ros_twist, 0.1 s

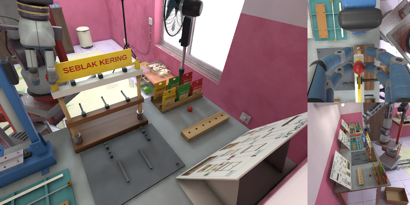R 531 -178 330, -16 -18 -97, -75 66 0, 24, tips 18 -20 147, 18 20 147, -18 20 146, -18 -20 147. Base. Camera 946 -460 572, -24 73 -64, 95 32 1

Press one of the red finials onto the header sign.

twist: {linear: {x: 0.000, y: 0.000, z: 0.000}, angular: {x: 0.00, y: 0.00, z: 0.00}}
gripper: {position: 0.015}
thumb: {thumb_x: 0.000, thumb_y: 0.021, thumb_z: 0.000}
index: {index_x: 0.000, index_y: -0.018, index_z: 0.000}
middle: {middle_x: 0.000, middle_y: -0.021, middle_z: 0.000}
ring: {ring_x: 0.000, ring_y: 0.019, ring_z: 0.000}
cmd_vel: {linear: {x: 0.000, y: 0.000}, angular: {z: 0.00}}
